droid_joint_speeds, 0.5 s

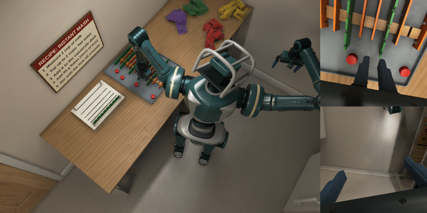R joints 7 115 17 117 124 -98 32, 313 -364 1161, 0 0 -100, 0 100 0, 110. L joints -18 142 -52 133 -47 9 -35, 185 459 894, -1 0 -100, -35 -93 0, 17. Torso joints 401. Base. Camera -610 72 2379, 38 14 -91, 27 -96 -3

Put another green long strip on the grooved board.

[0.00, 0.00, 0.00, 0.00, 0.00, 0.00, 0.00, 0.00, -0.45, 0.13, 0.65, -0.08, -0.26, -0.02, 0.81, 0.84, 0.000, 0.000, 0.000, 0.000]
